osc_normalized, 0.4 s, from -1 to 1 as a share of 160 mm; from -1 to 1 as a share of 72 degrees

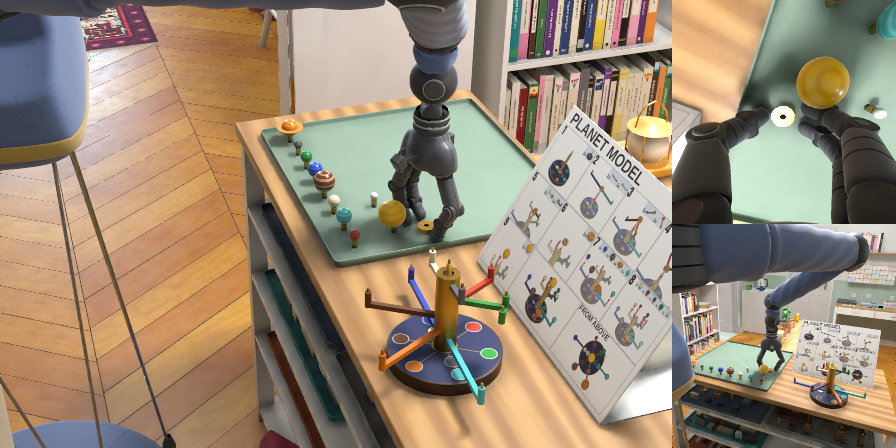R 716 -90 26, -1 1 -100, -47 88 1, 40, tips 0 -32 176, 15 31 178, -15 31 178. Base. Camera 273 -1669 1047, 15 83 -53, 98 -18 -1

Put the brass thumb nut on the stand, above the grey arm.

[0.001, -0.002, 0.000, 0.000, 0.000, 0.000, 0.64, 0.000, 0.027, 0.000, 0.000, -0.032, -0.001, 0.000, -0.032, 0.000, 0.000, 0.000, 0.000]
